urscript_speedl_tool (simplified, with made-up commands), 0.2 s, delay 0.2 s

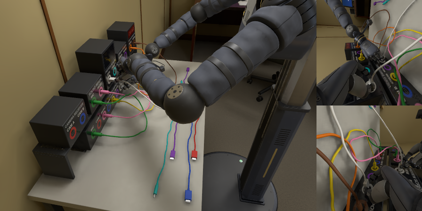R -170 621 960, -72 69 6, -8 0 -100, 3, tips 19 37 122, 15 66 125, 7 45 63, -10 43 56, -22 42 51. L -177 507 835, -73 66 17, -24 -1 -97, 6, tips 15 -33 124, 16 -62 126, 6 -45 63, -10 -43 56, -22 -42 51. Base. Camera 673, 0 61 79, 100 0 0

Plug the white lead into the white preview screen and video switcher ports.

right: speedl(in_tool([-0.005, 0.019, -0.001, 0.10, 0.00, 0.10]), a=5)
right: rq_move(255)
right: set_thumb([-0.002, -0.006, 0.007])
right: set_index([0.000, 0.000, 0.000])
right: set_middle([0.000, 0.000, 0.000])
right: set_ring([0.000, 0.000, 0.000])
right: set_little([0.000, 0.000, 0.000])
left: speedl(in_tool([0.000, 0.000, 0.000, 0.00, 0.00, 0.00]), a=5)
left: rq_move(255)
left: set_thumb([0.000, 0.000, 0.000])
left: set_index([0.000, 0.000, 0.000])
left: set_middle([0.000, 0.000, 0.000])
left: set_ring([0.000, 0.000, 0.000])
left: set_little([0.000, 0.000, 0.000])
set_base([0.000, 0.000, 0.00])
